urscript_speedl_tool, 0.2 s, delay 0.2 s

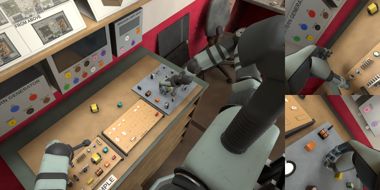R 144 856 715, 0 100 0, -75 0 67, 7, tips 12 28 104, 20 47 105, 5 47 105, -9 34 53. L -288 747 301, 0 100 0, 75 0 -66, 81, tips 13 10 103, 18 -89 104, 3 -89 105, -11 -90 102. Base. Camera 904, 2 78 63, 100 -3 0

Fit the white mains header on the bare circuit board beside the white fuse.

speedl(in_tool([0.220, -0.040, -0.021, 0.00, 0.00, 0.00]), a=5) # right
rq_move(255) # right
set_thumb([0.000, 0.000, 0.000]) # right
set_index([0.000, 0.000, 0.000]) # right
set_middle([0.000, 0.000, 0.000]) # right
set_ring([0.000, 0.000, -0.008]) # right
speedl(in_tool([0.000, 0.000, 0.000, 0.00, 0.00, 0.00]), a=5) # left
rq_move(0) # left
set_thumb([0.000, 0.000, 0.000]) # left
set_index([0.000, 0.000, 0.000]) # left
set_middle([0.000, 0.000, 0.000]) # left
set_ring([0.000, 0.000, 0.000]) # left
set_base([0.000, 0.000, 0.00])
